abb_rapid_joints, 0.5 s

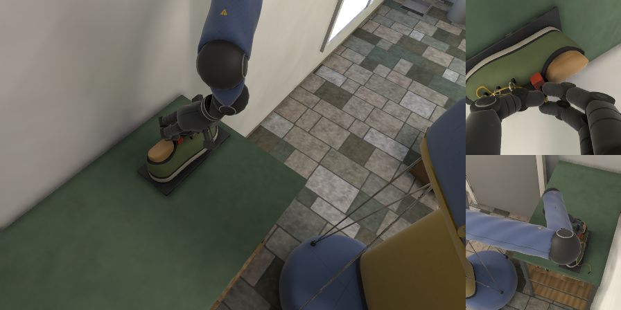R joints 98 39 -123 123 -73 -45 153, 727 -265 143, 55 -22 -81, 80 43 43, 0, tips 0 -9 158, 15 8 160, -15 4 159. Torso joints 822. Base. Camera 585 218 792, -2 -54 -84, -100 -4 5
MoveAbsJ [97.5,38.9,-122.8,123.0,-73.0,-45.2,152.8], vmax, fine, tool0;
g_MoveTo 0.0;
Set_thumb [0.0,-9.2,157.6];
Set_index [15.2,7.8,160.0];
Set_middle [-15.2,4.0,158.7];
Set_torso [821.8];
Set_base [0.0,0.0,0.0];

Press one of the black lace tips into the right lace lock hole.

MoveAbsJ [97.0,38.8,-122.9,122.6,-72.6,-45.7,152.5], vmax, fine, tool0;
g_MoveTo 0.2;
Set_thumb [0.0,-1.2,153.6];
Set_index [15.2,-1.2,156.0];
Set_middle [-15.2,-1.0,155.7];
